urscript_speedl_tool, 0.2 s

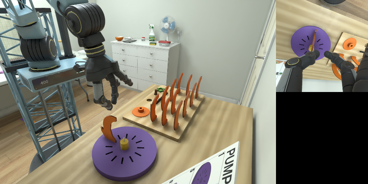R -103 292 497, 16 99 4, 33 -9 94, 12, tips 0 -19 176, 30 122 159, 0 16 178, -30 122 159. Camera 475, -1 46 89, 100 1 0

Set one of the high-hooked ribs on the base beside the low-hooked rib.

speedl(in_tool([-0.116, 0.127, 0.026, -0.19, 0.03, -1.25]), a=5)
rq_move(235)
set_thumb([0.000, 0.000, 0.000])
set_index([0.000, 0.000, 0.000])
set_middle([0.000, 0.000, 0.000])
set_ring([0.000, 0.000, 0.000])
